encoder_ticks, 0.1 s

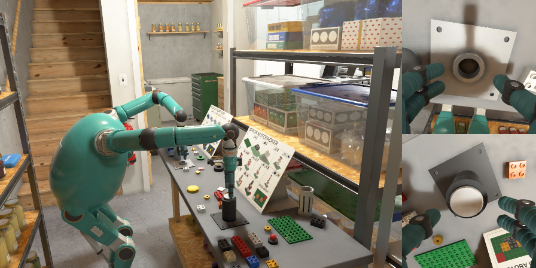R joints 115 95 -92 52 106 -93 -88, 500 -632 132, 0 1 -100, 34 94 1, 65, tips 0 -42 146, 12 41 147, -12 40 146. L joints 132 46 -97 101 -72 74 -7, 469 23 63, 0 1 -100, 8 -100 -1, 55, tips 0 37 146, 12 -35 146, -12 -35 146. Torso joints 383. Base. Camera 73 -1673 683, 28 92 -27, 95 -30 -3
3358,3126,1005,2643,3258,989,1052,65,0,-42,146,12,41,147,-12,40,146,3554,2571,944,3202,1228,2885,1972,55,0,37,146,12,-35,146,-12,-35,146,383,0,0,2048

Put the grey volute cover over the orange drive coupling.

3358,3126,1005,2643,3257,989,1052,65,0,-42,146,12,41,146,-12,41,146,3552,2570,943,3204,1225,2882,1974,55,0,36,146,12,-36,146,-12,-35,146,383,0,0,2048
